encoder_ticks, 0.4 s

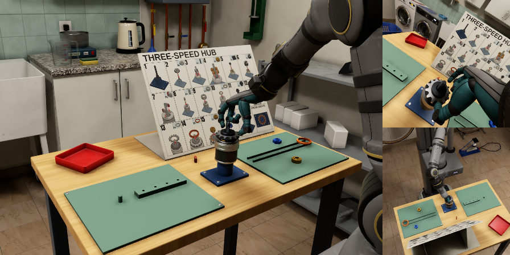R joints -27 15 -56 111 57 47 -55, 490 -77 112, -4 27 -96, 100 0 -4, 35, tips 12 6 95, 13 72 95, 5 36 62. Torso joints 530. Base. Camera -108 461 422, 76 -54 -36, -57 -82 3
1736,2214,1415,3309,2697,2578,1426,35,12,6,95,13,72,95,5,36,62,530,0,0,2048

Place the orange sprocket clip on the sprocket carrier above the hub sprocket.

1845,2306,1417,3256,2783,2650,1342,28,13,11,91,13,68,91,5,37,62,530,0,0,2048
